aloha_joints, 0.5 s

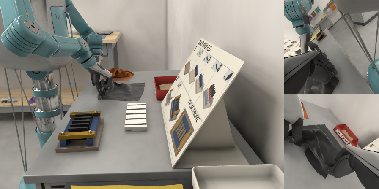R joints 38 55 -82 127 10 -66 72, 327 -187 28, -10 -2 -99, 97 21 -10, 0, tips 14 37 125, 17 50 125, 6 45 62. L joints 30 24 -73 112 37 -60 -8, 268 -34 26, 0 0 -100, -14 99 0, 0, tips 13 -48 120, 22 -46 122, 4 -55 126. Torso joints 372. Base. Camera 501 -1216 383, 0 94 -34, 100 -1 -3
[0.532, 0.415, -1.267, 1.950, 0.643, -1.040, -0.141, 0.00, 0.013, -0.048, 0.120, 0.022, -0.046, 0.122, 0.004, -0.055, 0.126, 0.655, 0.968, -1.432, 2.215, 0.180, -1.151, 1.256, 0.00, 0.014, 0.037, 0.125, 0.017, 0.050, 0.125, 0.006, 0.045, 0.062, 0.372, 0.000, 0.000, 0.000]

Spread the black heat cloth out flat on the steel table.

[0.530, 0.425, -1.266, 1.956, 0.646, -1.036, -0.143, 0.09, 0.016, -0.030, 0.124, 0.022, -0.062, 0.125, 0.004, -0.064, 0.125, 0.651, 0.973, -1.432, 2.222, 0.175, -1.152, 1.259, 0.00, 0.015, 0.032, 0.124, 0.016, 0.061, 0.125, 0.006, 0.044, 0.071, 0.372, 0.000, 0.000, 0.000]
